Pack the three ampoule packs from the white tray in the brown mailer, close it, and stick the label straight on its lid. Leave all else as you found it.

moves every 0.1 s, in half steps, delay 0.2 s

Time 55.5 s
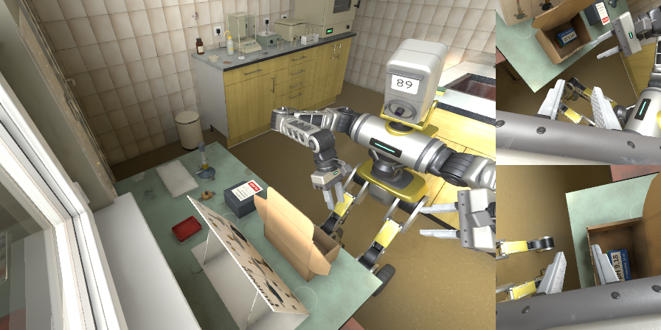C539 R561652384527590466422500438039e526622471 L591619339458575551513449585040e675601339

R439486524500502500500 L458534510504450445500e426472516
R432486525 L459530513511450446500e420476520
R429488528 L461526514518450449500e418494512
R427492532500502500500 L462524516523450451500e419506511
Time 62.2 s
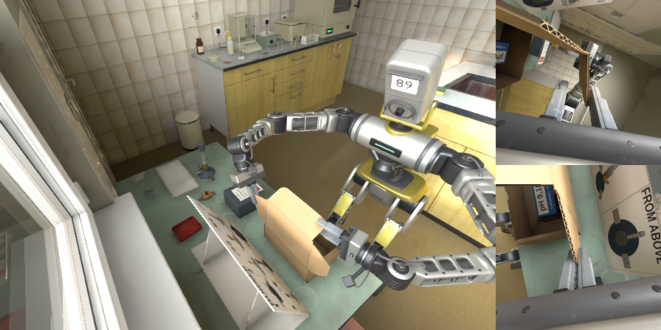C539 R499668403525590464419500442002e522633483 L542648363429504570482403487036e653640330

L524488469512502483500
L536494461496508498500
L539494460483516510500
L533498469466528522500
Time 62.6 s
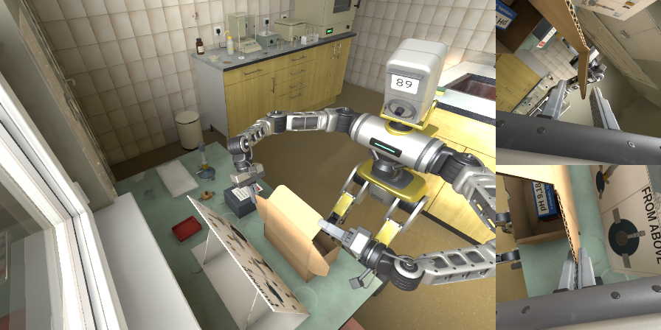C539 R499668403526590465419500442002e522632483 L546644357432510573456415470036e654631330

L527500477453538532500
L524502480450544535500
L525504478448546534500
L520508478448544534500
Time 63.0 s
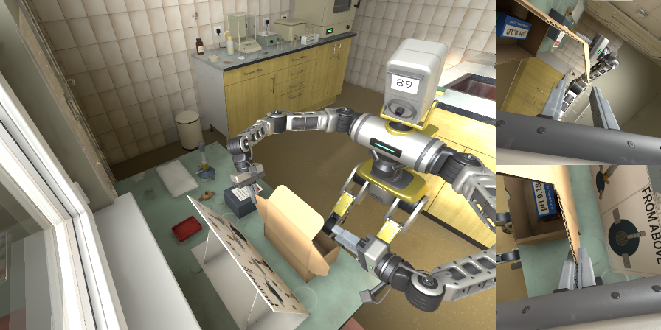C539 R499668403526590465419500442002e522632483 L553643350447520583470405505036e648630331

L514510478449544532500
L505514478449544532500
L495518481448544534500
L487522479450544535500
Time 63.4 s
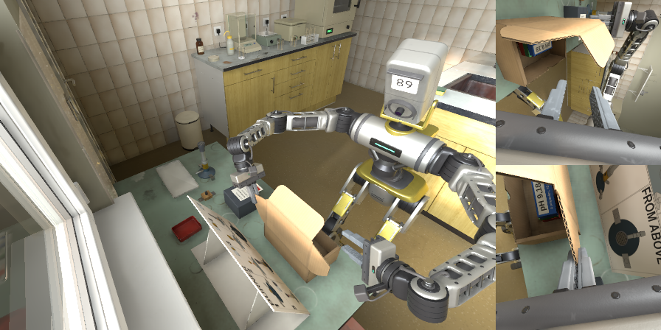C539 R499668403526590465419500442002e522632483 L557645345468544584504412547036e634626336

L484524478450544535503
L484524478448544534500
L483522475448544534500
L481522474448544534500
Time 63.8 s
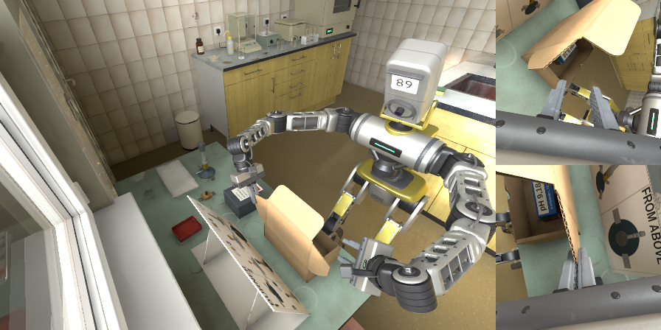C539 R499668403526590465419500442002e522632483 L554649341479565573539437567039e624623343

L478522475450544535500
L481524479454538530500e527478488
L480526485463530525500
L483536499478518515500
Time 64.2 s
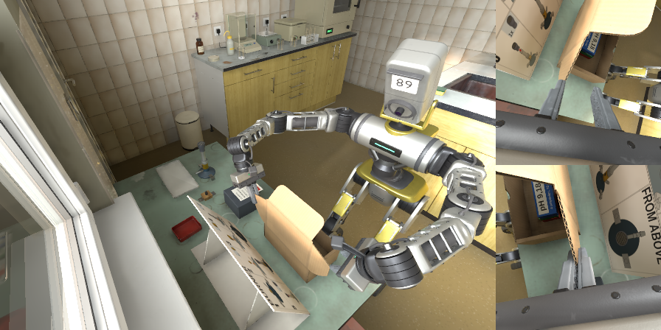C539 R499668403526590465419500442002e522632483 L550654336481584550574479564039e622619345

L485546513493506506500
L488548519499502502500
L488540517500500500461
L493522510
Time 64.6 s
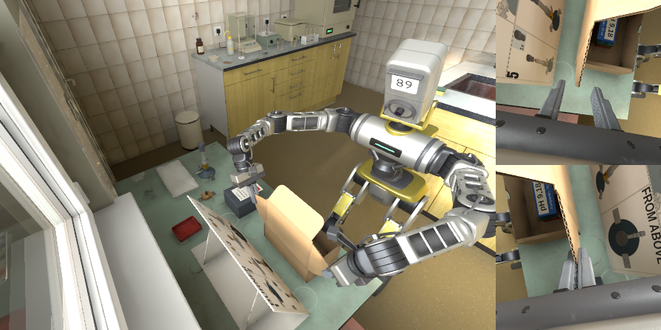C539 R499668403526590465419500442002e522632483 L546664336476590537584500554039e626620342

L498506504
hold
hold
hold
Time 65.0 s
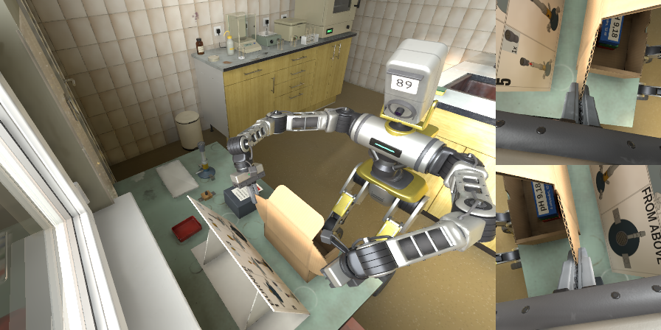C539 R499668403526590465419500442002e522632483 L545668337476590537584500554002e626621342

R510500507500520500500 L509500508500480500500
R519500511500542500500 L517500516500458500500
R528500512500556500500 L522502525500444500500
R531500509500562500500 L520502528501436498500e565460485
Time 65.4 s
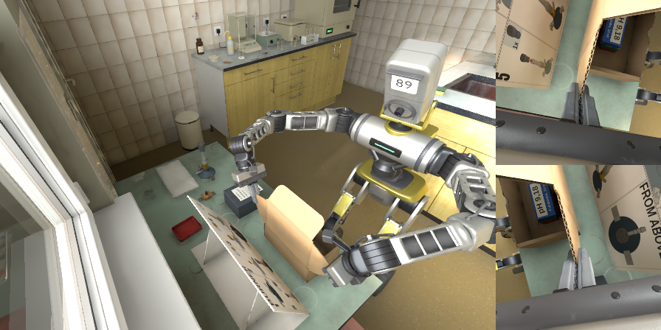C539 R500668404521590462413500451002e522632486 L546668338472590534577500563002e629620340

R533500505500564500500 L517500531501434498500e551452498
R534500502501566498500 L514500532501434498500e534450508
R534500497501566498500 L509500534501434498500e516446518
R534500493500566500500 L505500535501434498500
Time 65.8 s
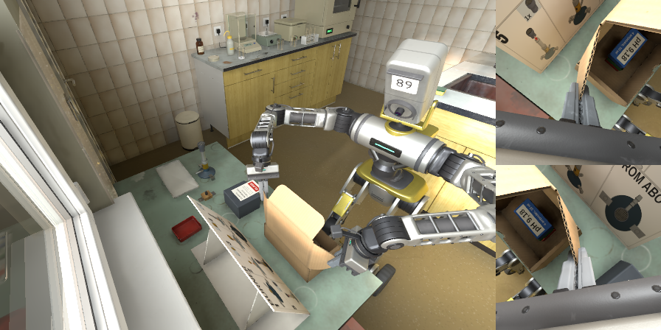C539 R507668406501590456400500496002e522632499 L550668344459590516538501592002e644612336

R532500488500566500500 L500500535501434498500e485454529
R529500484501564498500 L498500534501434498500e474468526
R528500481501564498500 L492500534501434498500e460472531
R526500481500564500500 L488500532500436500500
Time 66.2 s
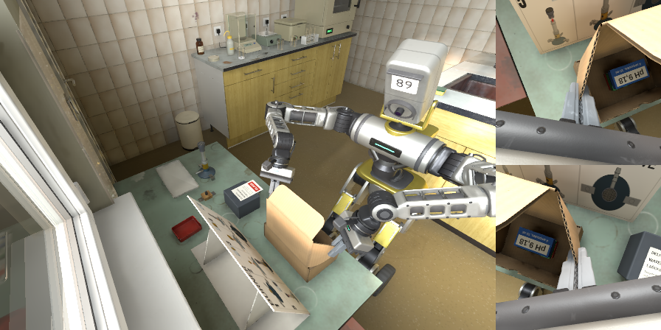C539 R515668404478590462414500551002e523627496 L551668352457590492482500598002e643599343

R521502481498554504500 L490502528499444502500
R517506486495540507500 L493506521495456507500
R518516499484524521500 L505516518487474520500e485488520
R521528511474508535500 L517528516477490534500e502506494
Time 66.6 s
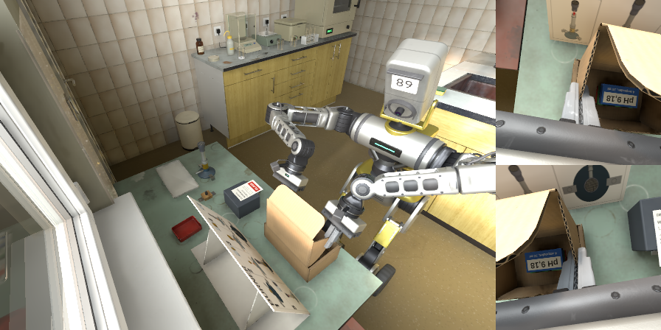C539 R520668400462588473442500581002e523624485 L549668359461588473443500582002e634592352

R520532515472502540500 L520532513473498538500e496524483
R517534512473500538500 L517534512473498538500e477534488
R513534510475500537500 L513534510473498536500e469548482
R511532509477500534500 L511532509477500534500e462568481
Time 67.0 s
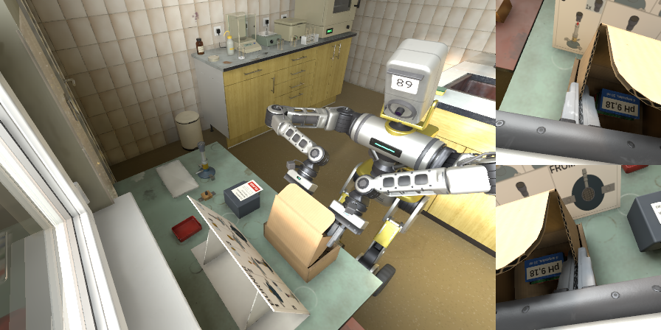C539 R524674402441570460445501583002e522628488 L553674361443570457440499580002e634594350

R507522503483500523500 L507522505483500523500e470552489
R504508502493500510500 L501508503493500510500
hold
hold
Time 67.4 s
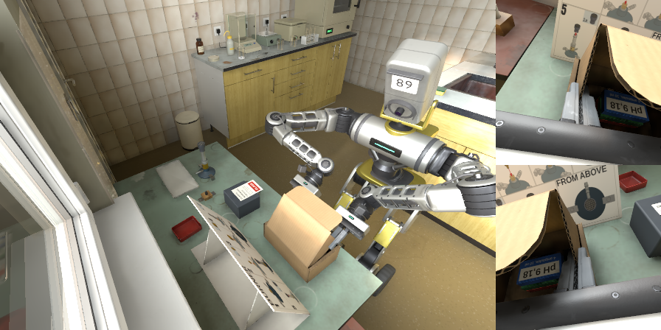C539 R526680404428549451444502583002e522636486 L555680363430549448440498580002e627607347

hold
hold
L500500500499500502530
hold
hold
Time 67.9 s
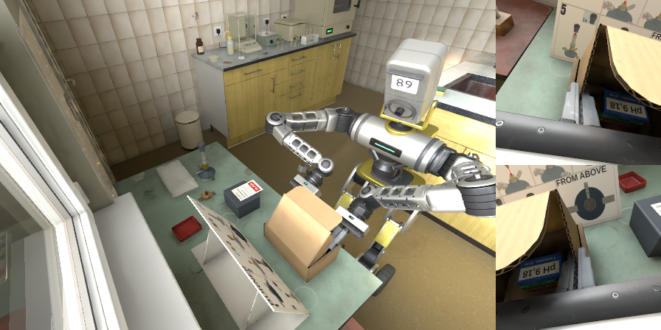C539 R526680404428549451444501583002e522636486 L555680363430549449440498580003e627606347

hold
L504500502501500498500
L521502511507498490500
L538502519511498485500
